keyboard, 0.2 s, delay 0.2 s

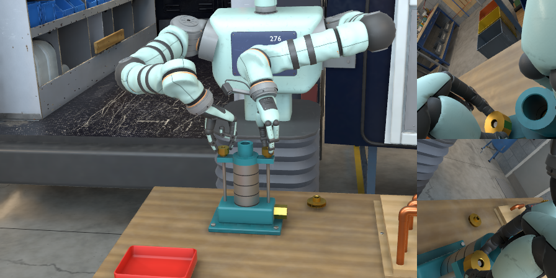R 12 479 1350, 0 100 0, 96 0 29, 12, tips 15 23 104, 13 57 105, 6 38 53. L 117 478 1330, 0 100 0, -29 0 96, 13, tips 13 -22 104, 14 -56 105, 6 -38 53. Base. Camera 673, -1 32 95, 100 4 0

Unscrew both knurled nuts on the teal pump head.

R> d1 r1 w1 e1 x12 thumb 0 -3 1 index 0 1 1 L> a1 e1 x13 thumb 0 2 1 index 0 -2 1
